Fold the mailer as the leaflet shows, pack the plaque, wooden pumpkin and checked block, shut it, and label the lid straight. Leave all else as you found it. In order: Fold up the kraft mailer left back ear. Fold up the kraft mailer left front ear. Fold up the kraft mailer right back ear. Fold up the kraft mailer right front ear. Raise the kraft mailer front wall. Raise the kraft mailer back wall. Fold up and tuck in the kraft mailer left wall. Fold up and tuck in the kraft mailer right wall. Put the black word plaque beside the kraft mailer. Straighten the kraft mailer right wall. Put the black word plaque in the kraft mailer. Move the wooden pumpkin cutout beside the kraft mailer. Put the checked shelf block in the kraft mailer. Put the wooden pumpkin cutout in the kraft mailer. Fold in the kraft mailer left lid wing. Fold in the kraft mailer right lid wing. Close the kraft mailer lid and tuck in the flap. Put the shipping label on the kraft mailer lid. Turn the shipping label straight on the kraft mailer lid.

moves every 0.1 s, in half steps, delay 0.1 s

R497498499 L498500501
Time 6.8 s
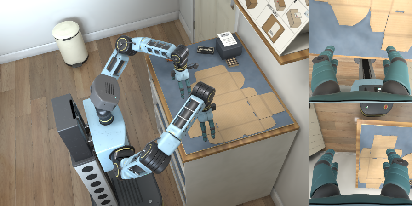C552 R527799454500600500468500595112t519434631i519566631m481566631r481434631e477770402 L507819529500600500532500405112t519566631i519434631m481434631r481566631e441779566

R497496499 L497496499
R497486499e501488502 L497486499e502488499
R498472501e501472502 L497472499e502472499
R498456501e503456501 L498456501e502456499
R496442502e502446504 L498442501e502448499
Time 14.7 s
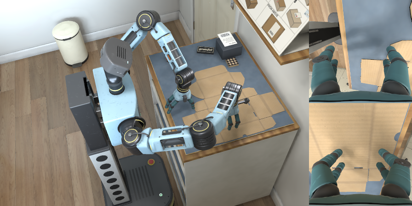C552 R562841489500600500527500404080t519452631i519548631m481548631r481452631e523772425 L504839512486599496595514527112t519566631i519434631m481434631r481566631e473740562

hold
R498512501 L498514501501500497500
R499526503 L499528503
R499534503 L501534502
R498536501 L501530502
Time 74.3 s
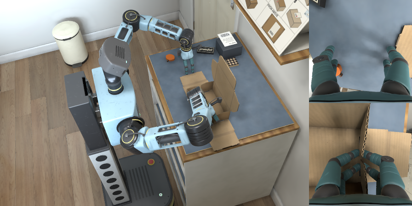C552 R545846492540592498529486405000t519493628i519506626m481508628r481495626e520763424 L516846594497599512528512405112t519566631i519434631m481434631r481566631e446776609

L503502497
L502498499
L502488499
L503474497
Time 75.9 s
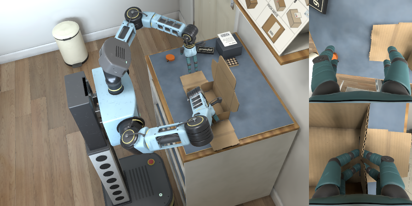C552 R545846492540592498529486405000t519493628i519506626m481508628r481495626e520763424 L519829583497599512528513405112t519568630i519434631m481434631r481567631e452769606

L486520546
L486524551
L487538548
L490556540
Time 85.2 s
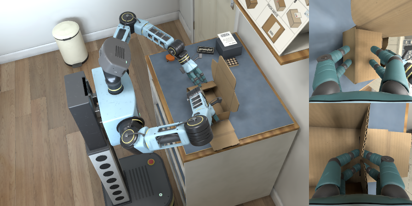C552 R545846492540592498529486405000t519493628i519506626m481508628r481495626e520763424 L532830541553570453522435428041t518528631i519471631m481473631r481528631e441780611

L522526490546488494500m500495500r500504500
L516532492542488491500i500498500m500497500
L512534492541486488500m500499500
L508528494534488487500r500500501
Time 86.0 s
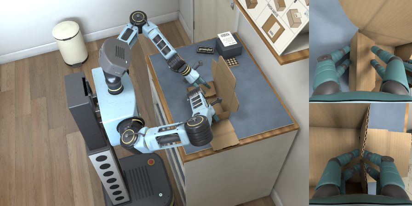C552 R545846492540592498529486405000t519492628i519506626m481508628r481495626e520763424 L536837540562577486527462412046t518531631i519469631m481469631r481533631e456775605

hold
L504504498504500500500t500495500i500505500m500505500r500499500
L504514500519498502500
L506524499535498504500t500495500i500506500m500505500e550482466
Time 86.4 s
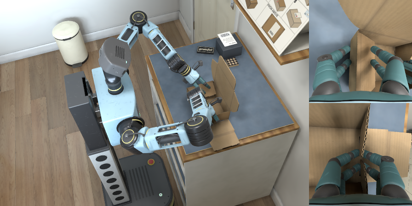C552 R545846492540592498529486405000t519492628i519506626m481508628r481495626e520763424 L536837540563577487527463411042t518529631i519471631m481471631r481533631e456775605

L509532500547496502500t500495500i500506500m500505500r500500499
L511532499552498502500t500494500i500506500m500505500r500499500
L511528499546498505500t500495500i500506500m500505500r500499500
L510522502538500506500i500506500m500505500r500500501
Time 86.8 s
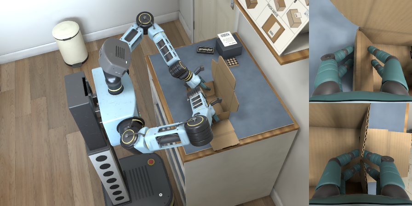C552 R545846492540592498529486405000t519492628i519506626m481508628r481495626e520763424 L537842541561579507529486405029t519522631i519478631m481476631r481534631e465773599

L506514504525500506500t500501500i500506500m500505500
L503508507t500501500i500506500m500505500
L502504508i500501500m500505500
L502504508m500505500
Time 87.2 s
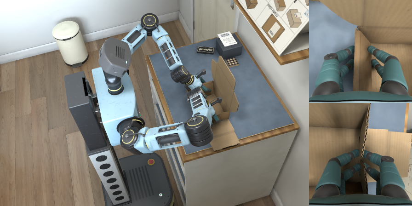C552 R545846492540592498529486405000t519492628i519506626m481508628r481495626e520763424 L538844542559579518529500404024t519523631i519483632m481482631r481535632e471772594

L502502508m500505500
L499502507m500505500
Lm500505500
Lm500505500
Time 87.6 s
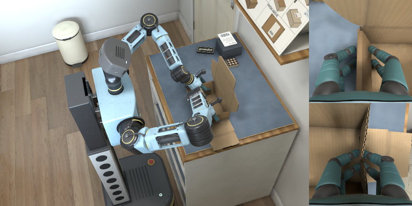C552 R545846492539592498529486405000t519492628i519506626m481508628r481495626e520763424 L538844543559579518529500404026t519524632i519482632m481487631r481535632e471772594

Lt500495499i500507498m500505498r500494499
Lt500486496i500520492m500516492r500480496
Lt500478491i500530484m500527484r500468490
Lt500477490i500527484m500530481r500469489
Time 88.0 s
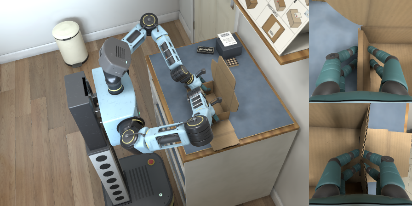C552 R545846492539592498529486405000t519492628i519506626m481508628r481495626e520763424 L537844543559579518529500404015t519521631i519490629m481490630r481529631e471772594

L502500499r500473490
Lt500483493r500483493
Li500520488r500491497
L501500497500500500500
Lr500491497
hold
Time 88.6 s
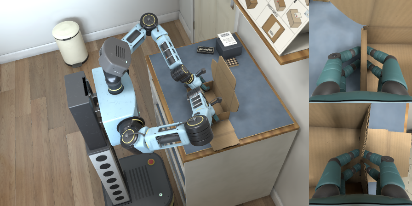C552 R545846492540592498529486405000t519492628i519506626m481508628r481495626e520763424 L537844544559579518529501404004t519515628i519495627m481495628r481515628e470772595

hold
L501500497500500500500
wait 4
L501500497500500500500
hold
hold
Rm500477486
Lt500491497i500512494m500515492r500494498
Lt500498500i500502499m500503499r500499500
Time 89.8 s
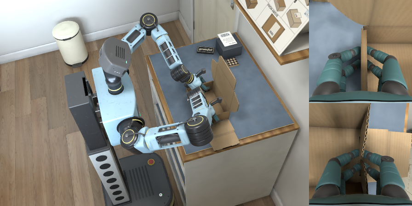C552 R545846492540592498529486405000t519493628i519506626m481508628r481495626e520763424 L537844544559579518528501404004t519515629i519496627m481496628r481516628e470772595

Lt500502500i500498500m500498500r500502500
Lt500504500i500496500m500496500r500504500
Lt500508500i500488501m500488500r500508501
Lt500514501i500478502m500477501r500514502
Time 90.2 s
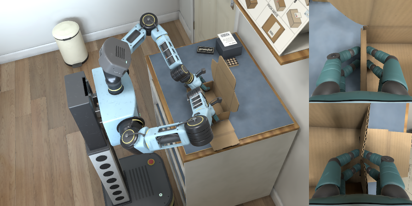C552 R545846492540592498529486405000t519493628i519506626m481508627r481495626e520763424 L537844544559579518528501404011t519519629i519492628m481492629r481519628e470772595

Lt500509502i500482503m500480502r500510502
Li500488502r500504502
Lr500500501
Li500497500
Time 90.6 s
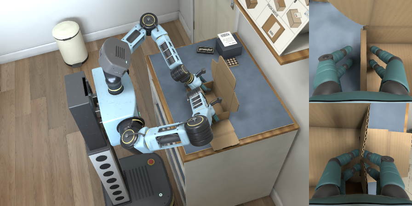C552 R545846492540592498529486405000t519493628i519506626m481508627r481495626e520763424 L537844544559579518528501404040t519529631i519473631m481472631r481529631e470772595

L497500495498498505500i500498500
L489500481495498513500
L480500467491498524500
L475502461490498531500
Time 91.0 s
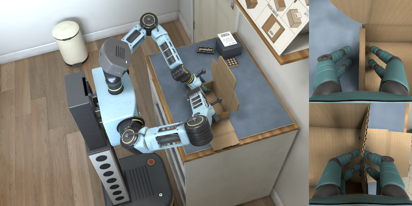C552 R545846492540592498529486405000t519493628i519506626m481508627r481495626e520763424 L536844543555581517529501404042t519529631i519471631m481471631r481529631e470772595

L477502464490500531500r500501500
L484502474
hold
hold
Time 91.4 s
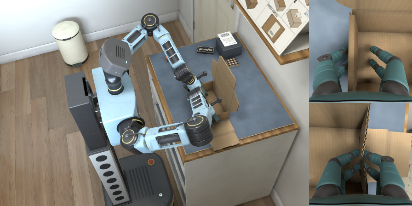C552 R545846492540592498529486405000t519493628i519506626m481508627r481495626e520763424 L533845538543589514529500404042t519529631i519471631m481471631r481529631e472771592

hold
hold
L498502501499500503500t500495500i500504500m500504500r500495500
L497502503
L498502505t500495500i500504500m500504500r500495500
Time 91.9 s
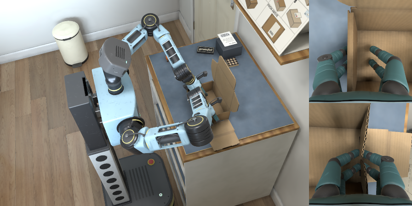C552 R545846492540592498529486405000t519493628i519506626m481508627r481495626e520763424 L532845538542590513529500404038t519527631i519473631m481473631r481527631e473771592

L498500505t500495500i500504500m500504500r500495500
L499500507t500495500i500504500m500504500r500495500
Lt500495500i500504500m500504500r500495500
L499500507t500495500i500504500m500504500r500495500
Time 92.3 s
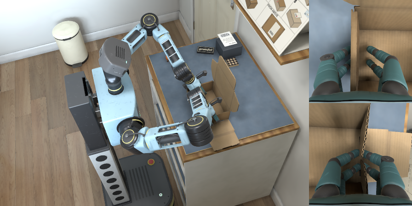C552 R545846492540592498529486405000t519493628i519506626m481508627r481495626e520763424 L532845539541590513529500404027t519520631i519477631m481477631r481522631e472771593

L499500507t500495500i500504500m500504500r500495500
L499500507t500495500i500504500m500504500r500495500
L499500507t500495500i500504500m500504500r500495500
L499500507t500495500i500504500m500504500r500495500
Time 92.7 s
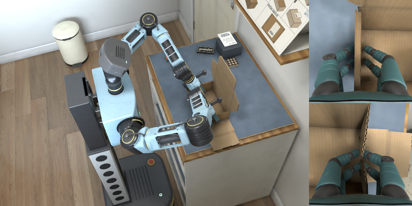C552 R545846492540592498529486405000t519493628i519506626m481508627r481495626e520763424 L531845540541590513529500404017t519514631i519482631m481482631r481516631e471771594

L499500507t500495500i500504500m500504500r500495500
Lt500495500i500499500m500499500r500495500
Lt500500499r500495500
Lt500495498i500505499m500505499r500494498
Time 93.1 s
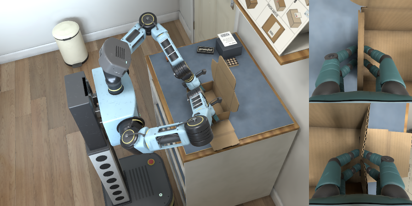C552 R545846492540592499529486405000t519493628i519506626m481508627r481495626e520763424 L531845541542590513529500404011t519511632i519484631m481484631r481512631e470771595

Lt500487494i500518493m500519493r500483491
Lt500479489i500529485m500529485r500472483
Lt500478488i500527484m500528484r500470480
Lm500526484
Lr500471481
L500500500500500500500
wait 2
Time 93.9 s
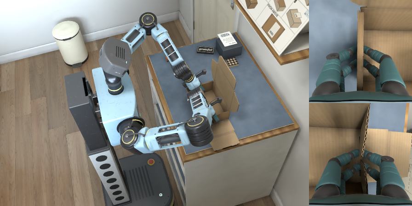C552 R545846492540592499529486405000t519493628i519506626m481508627r481495626e520763424 L531845541542590512529500404003t519509630i519490629m481490629r481509630e470771595

hold
Lt500487494i500516492m500517492r500482490
Lt500498499i500503499m500503499r500497499
Lt500502500i500498500m500498500r500502500
Lt500502500i500498500m500498500r500502500
hold
Li500499500m500499500
L504500500501500497500i500501500m500501500
L512500501503500492500i500502500m500502500r500499499
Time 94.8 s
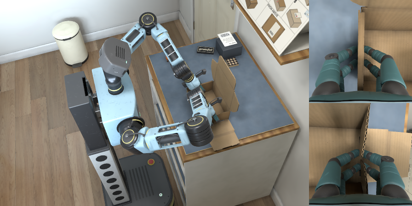C552 R545846492540592499529486405000t519493628i519506626m481508627r481495626e520763424 L531845541542590512529500404009t519512631i519487629m481487630r481513631e469771595

L518500505506500484500t500499499
L523500507508500479500
L525498506507500477500
L527498505507500477500
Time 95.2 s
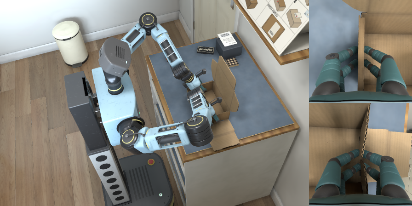C552 R545846492540592499529486405000t519493628i519506626m481508627r481495626e520763424 L533844542548587514529500404008t519513631i519489630m481489630r481513630e470772595

L524498504505500478500
Lr500498499
L509500500503500492500i500501499m500501499
hold
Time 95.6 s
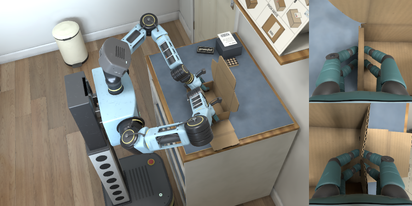C552 R545846492540592498529486405000t519493628i519506626m481508627r481495626e520763424 L537844543557580517529500404008t519512630i519489630m481489630r481512630e470773595

L504500498t500498500i500502499r500498500
hold
Lt500499500i500499501m500499501r500499500
Lt500492497i500511496m500512496r500487495
Lt500484492i500522488m500523488r500476487
Lt500481489i500528483m500528483r500472482
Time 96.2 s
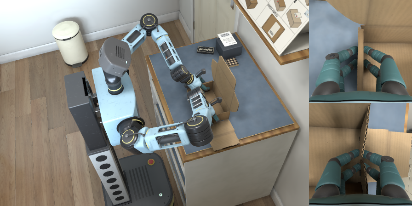C552 R545846492540592499529486405000t519493628i519506626m481508627r481495626e520763424 L537844543558579518529500404006t518511630i519489629m481489630r481511630e470773595

Lt500482490r500473483
hold
Li500526484
hold
L501500502t500483491
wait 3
L501500502
hold
hold
L499498503502498490500t500485492i500523487m500524486r500476486
L496496502507498481500t500487494i500520490m500520489r500479489
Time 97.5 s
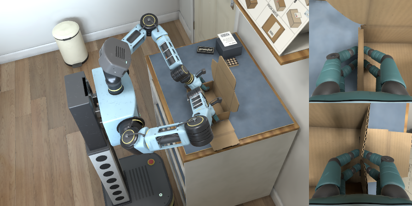C552 R545846492540592499529486405000t519493628i519506626m481508627r481495626e520763424 L537844543558579518529500404003t518510629i519491629m481490629r481510629e470773595

L496496500508500474500t500489495i500517492m500517491r500482491
L496498500509500472500t500490496i500514493m500515493r500484492
L496502500508500474500t500491496i500513493m500513494r500486493
L497506499505500478500i500512494m500512495r500486494
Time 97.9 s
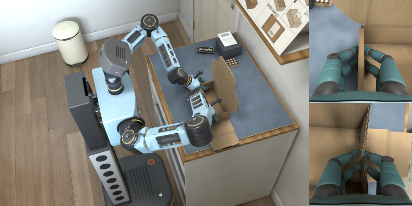C552 R545846492540592499529486405000t519493628i519506626m481508627r481495626e520763424 L537843543566572520529500404004t518511630i519491630m481491629r481510630e470774595

L502508499505500482500t501492496i500511494m500511495r500487494
L502514499m500510496
L502516499t501493497r500488495e513510490
L503518501t500493497i500511495
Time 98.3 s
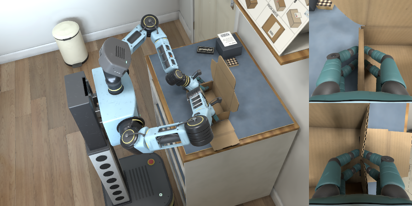C552 R545846492540592499529486405000t519492628i519506626m481508627r481495626e520763424 L537844543569570520529499404005t518511630i519490630m481490629r481511630e470774595

L503518501i500510495
Lr500489495
Lm500510496
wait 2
R500516496t500508496i500489495m500488494r500510495 L501514502
R500510496t500501500i500501500m500501500r500501500 L498510501507498486500
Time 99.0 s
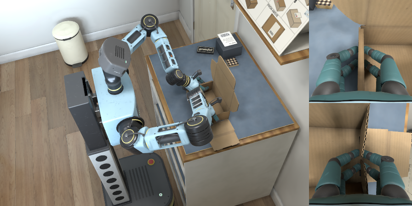C552 R545846492540592499529486405000t519492628i519506626m481508627r481495626e520763424 L537844543568570520529499404005t518511630i519490630m481490629r481510629e471774595

R500508496t500498500i500502500m500502500r500498500 L496510502
R500504496t500496500i500504500m500503500r500496500
R500480496t500487501i500512502m500511502r500486503
R498450496t500474502i500530503m500529503r500467505
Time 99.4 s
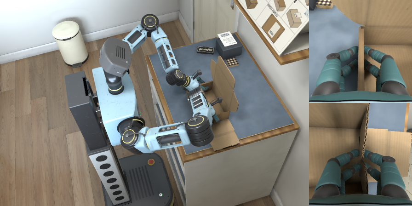C552 R545846491539592498529486405002t519490628i519508627m481510627r481494625e520763423 L536844543568570520529499404005t518511630i519490629m481490629r481510629e471774595

R501414497t500466503i500538504m500540503r500452504
R502394490t500461501i500542502m500542501r500454502
R512402464499500507500t500470501i500534501m500529501r500466501
R523422434496502515500t500482500m500519500
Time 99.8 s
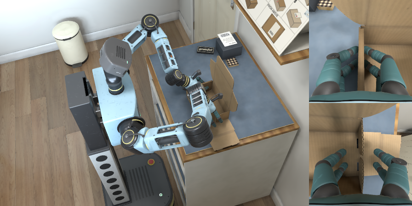C552 R545835491539592498529486405073t519455632i519544632m481546632r481453631e518758420 L536843543569569521529499404005t518511630i519490629m481490629r481510629e470774595

R533452405494502520500t500490499i500511499m500510499 L499514503506498489500
R539476389493502523500
R540492382493502523500e475520421
R541498380493504523500e473522429
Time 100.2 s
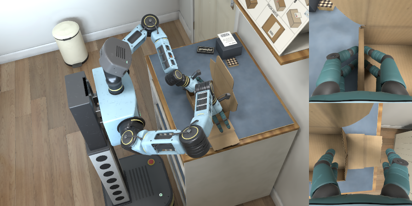C552 R549825478531595496529487405112t519435631i519565631m481565631r481434632e514758408 L536843543570569521530499404005t518511630i519490629m481490629r481510629e471774595

R543500379493504523500i500501500e475524437 L499514503
R542500377492504526500e477524445
R542504377492504526500
R540512382491502524500
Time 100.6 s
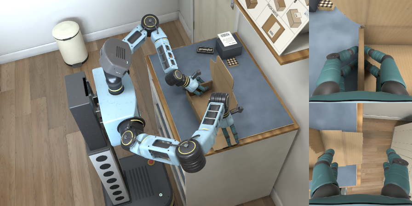C552 R556825458517598493529488405112t519434631i519566631m481566631r481434632e510762396 L536843543570568521530499404005t518511630i519490629m481490629r481510629e470774595

R534540398494502520500
R526566422494502516500
R517578450
R507572477
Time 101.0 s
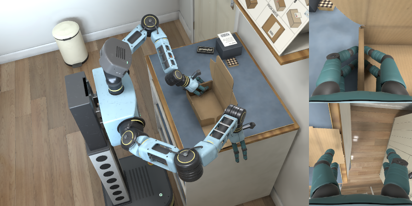C552 R562830441505599490530489405112t519434631i519566631m481566631r481434632e508767391 L536843543570568521530499404005t518511630i519490629m481490629r481510629e470774595

R503548492
R500524500
hold
R498502501
